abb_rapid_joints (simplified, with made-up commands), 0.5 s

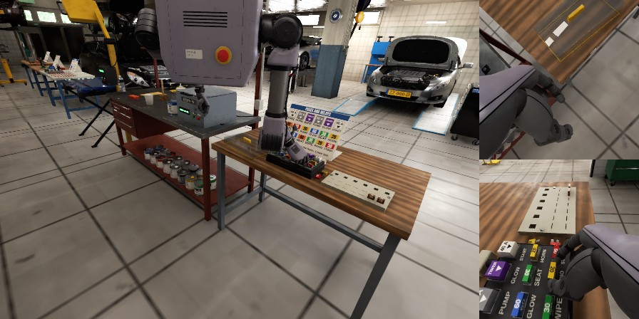R joints -8 -1 83 -42 -79 160, 359 -399 77, 52 -28 -81, -69 -70 -20, 13, tips 15 28 124, 22 66 126, 5 45 62, -12 43 56, -28 41 51. L joints 55 -1 32 6 -90 -46, 598 259 217, -46 34 -82, -51 65 56, 24, tips 15 -20 124, 23 -73 125, 5 -44 74, -11 -40 66, -27 -38 59. Torso joints 664. Base. Camera -783 -204 631, 88 12 -46, 15 -99 4
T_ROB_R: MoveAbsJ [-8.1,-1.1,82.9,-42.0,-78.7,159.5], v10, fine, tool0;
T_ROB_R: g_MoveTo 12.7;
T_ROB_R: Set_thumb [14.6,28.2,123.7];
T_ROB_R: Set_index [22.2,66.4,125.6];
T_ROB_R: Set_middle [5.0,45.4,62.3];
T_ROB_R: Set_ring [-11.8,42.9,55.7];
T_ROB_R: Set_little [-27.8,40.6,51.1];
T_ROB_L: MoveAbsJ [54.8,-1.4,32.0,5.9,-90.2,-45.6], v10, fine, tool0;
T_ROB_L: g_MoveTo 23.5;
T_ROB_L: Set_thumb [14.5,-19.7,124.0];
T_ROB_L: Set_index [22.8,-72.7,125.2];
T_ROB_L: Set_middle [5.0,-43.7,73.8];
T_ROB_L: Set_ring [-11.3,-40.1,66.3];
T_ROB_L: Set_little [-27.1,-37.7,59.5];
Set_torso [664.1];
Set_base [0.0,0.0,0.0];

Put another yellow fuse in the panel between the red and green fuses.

T_ROB_R: MoveAbsJ [-6.1,-2.5,78.1,-47.6,-79.8,160.6], v50, fine, tool0;
T_ROB_R: g_MoveTo 0.0;
T_ROB_R: Set_thumb [17.1,40.0,120.8];
T_ROB_R: Set_index [21.2,55.0,122.6];
T_ROB_R: Set_middle [5.0,45.4,62.2];
T_ROB_R: Set_ring [-11.7,43.0,55.7];
T_ROB_R: Set_little [-27.4,39.8,50.9];
T_ROB_L: MoveAbsJ [54.7,-1.4,32.0,5.9,-90.2,-45.6], v10, fine, tool0;
T_ROB_L: g_MoveTo 23.6;
T_ROB_L: Set_thumb [14.4,-19.5,124.0];
T_ROB_L: Set_index [22.6,-72.8,125.2];
T_ROB_L: Set_middle [5.0,-43.5,74.5];
T_ROB_L: Set_ring [-11.3,-39.9,66.8];
T_ROB_L: Set_little [-27.0,-37.7,58.8];
